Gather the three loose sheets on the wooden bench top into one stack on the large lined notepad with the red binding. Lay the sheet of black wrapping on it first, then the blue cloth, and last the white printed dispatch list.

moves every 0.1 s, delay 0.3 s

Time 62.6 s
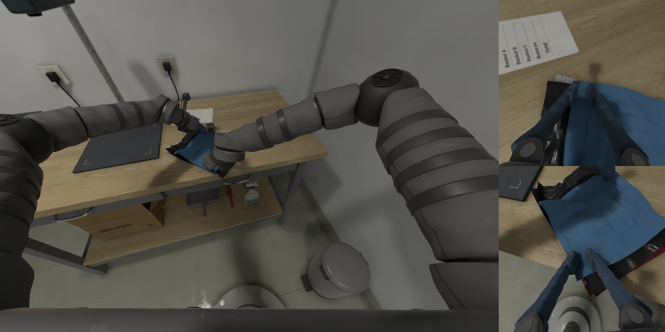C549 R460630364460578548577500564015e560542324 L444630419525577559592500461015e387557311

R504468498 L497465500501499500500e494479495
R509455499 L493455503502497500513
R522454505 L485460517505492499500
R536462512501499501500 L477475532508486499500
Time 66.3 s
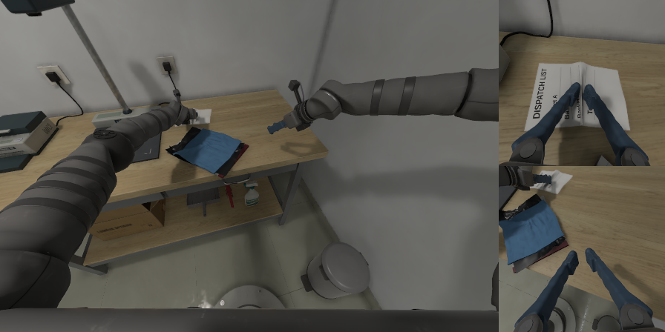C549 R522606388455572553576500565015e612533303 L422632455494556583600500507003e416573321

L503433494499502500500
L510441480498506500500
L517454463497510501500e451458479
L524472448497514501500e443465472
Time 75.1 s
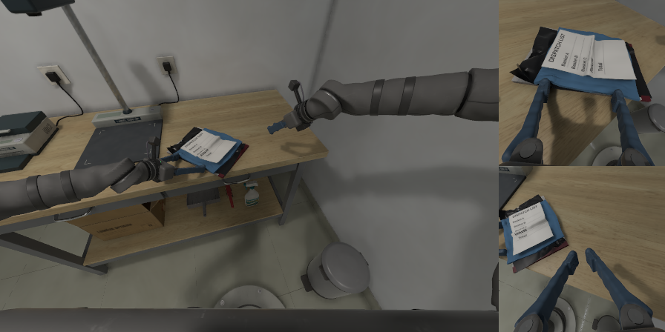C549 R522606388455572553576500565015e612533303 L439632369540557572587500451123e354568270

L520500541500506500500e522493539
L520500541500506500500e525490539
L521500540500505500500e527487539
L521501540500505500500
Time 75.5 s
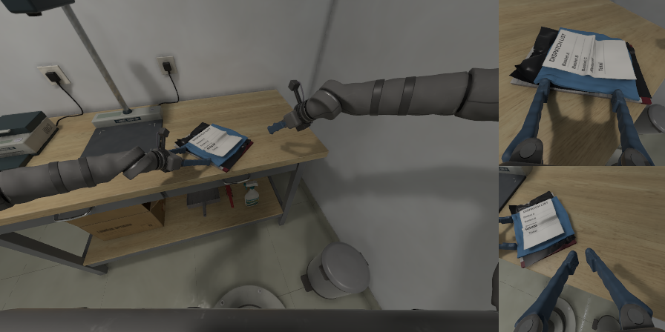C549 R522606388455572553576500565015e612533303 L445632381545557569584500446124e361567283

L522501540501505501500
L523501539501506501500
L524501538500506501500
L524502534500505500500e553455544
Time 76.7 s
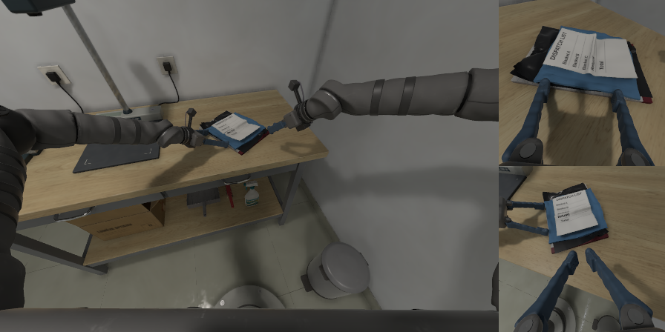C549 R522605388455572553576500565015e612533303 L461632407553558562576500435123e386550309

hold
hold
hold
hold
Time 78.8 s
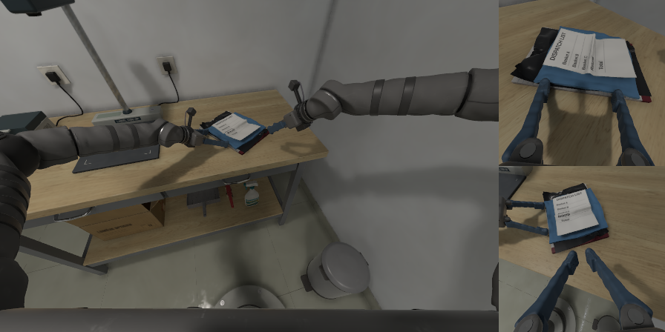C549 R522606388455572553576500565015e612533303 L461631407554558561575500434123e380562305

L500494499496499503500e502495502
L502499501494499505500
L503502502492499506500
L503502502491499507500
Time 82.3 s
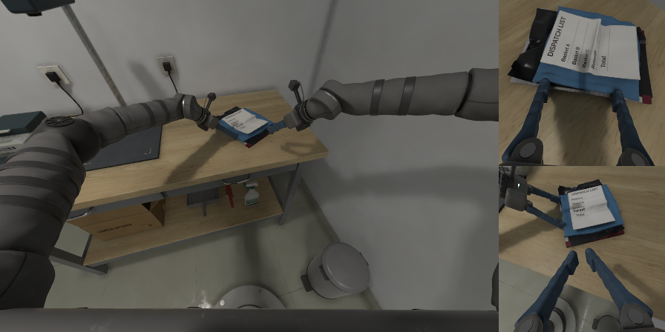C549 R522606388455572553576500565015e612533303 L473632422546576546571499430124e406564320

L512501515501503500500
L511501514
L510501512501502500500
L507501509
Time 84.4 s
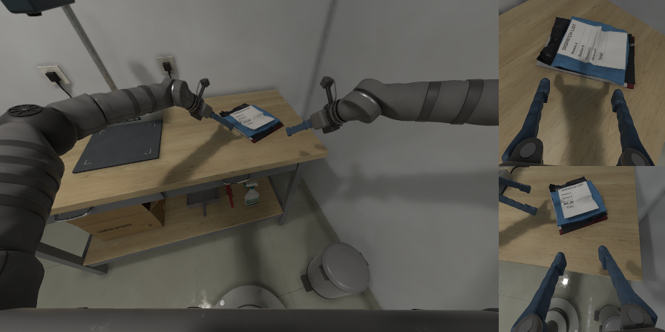C549 R545599379466572561587500549079e627531288 L466616418545574550574501432123e397555316

L455471452499487500500
R504499499500501500500 L456471453499487500500
L458472456499488500500
L465477463499490500500
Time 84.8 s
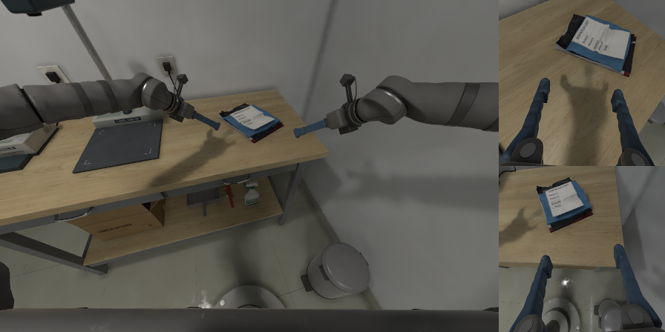C549 R555596375471572563591500542124e634531279 L452606403538574556582500443123e379543303

L473482473499493500500
L484490484
hold
L497498498
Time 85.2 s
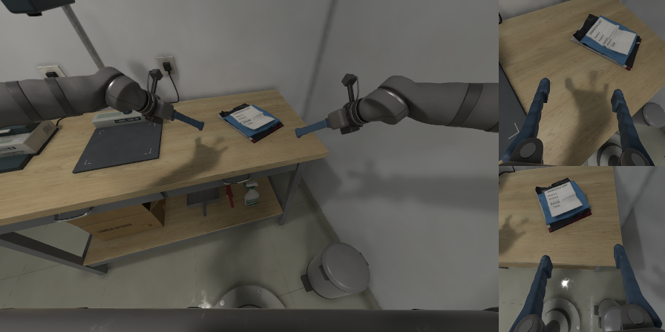C549 R556595375471572563591500541124e634532278 L439597389531574560589500455123e366538288

hold
hold
L500500500
hold
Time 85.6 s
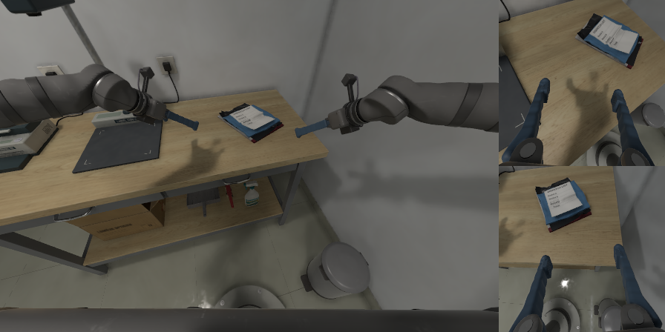C549 R556596375472572563591500541124e634532278 L436596386530574560590499457123e362538284

hold
hold
hold
hold
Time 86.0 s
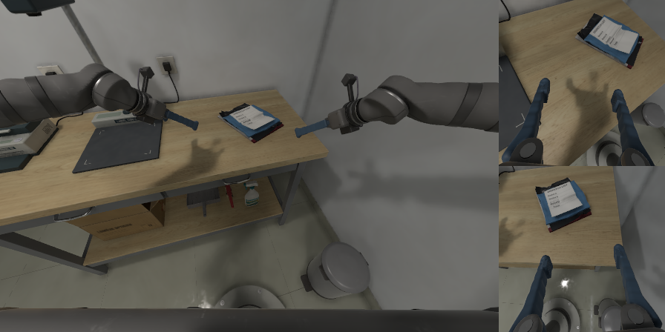C549 R556595375472572563591500541124e634532278 L436595386530574560590499457123e362538284

hold
hold
hold
hold
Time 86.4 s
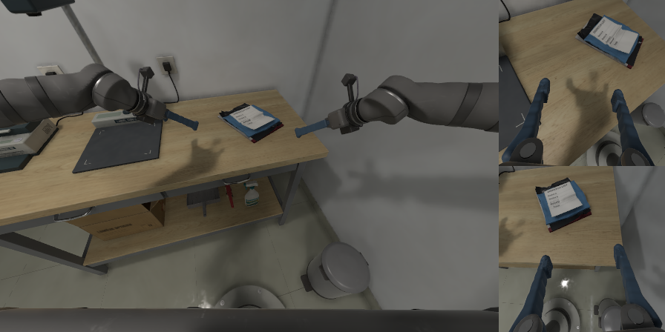C549 R556595375472572563591500541124e634532278 L436595386530574560590499457123e362538284

done
